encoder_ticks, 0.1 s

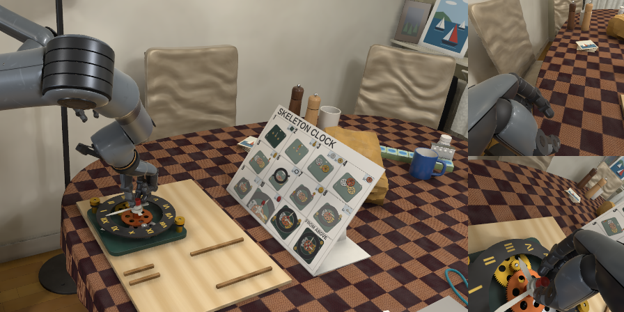R joints 104 82 -125 122 -126 26 -121, 470 -186 93, 1 -2 -100, 91 42 0, 14, tips 16 32 124, 25 63 124, 6 61 125, -13 40 67. L joints 75 94 -83 131 -127 46 -65, 496 167 175, 18 -51 -84, -87 -48 10, 13, tips 16 -26 123, 25 -67 125, 6 -43 74, -13 -40 67. Torso joints 618. Base. Camera -12 -1092 736, 59 68 -44, 79 -61 11
3234,2980,624,3440,610,2345,674,14,16,32,124,25,63,124,6,61,125,-13,40,67,2901,3114,1108,3536,606,2574,1310,13,16,-26,123,25,-67,125,6,-43,74,-13,-40,67,618,0,0,2048

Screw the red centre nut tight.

3228,2980,633,3443,601,2357,692,8,16,32,123,25,59,125,6,56,125,-13,41,66,2901,3114,1108,3536,607,2574,1309,14,16,-26,123,25,-67,125,6,-43,75,-13,-40,67,618,0,0,2048
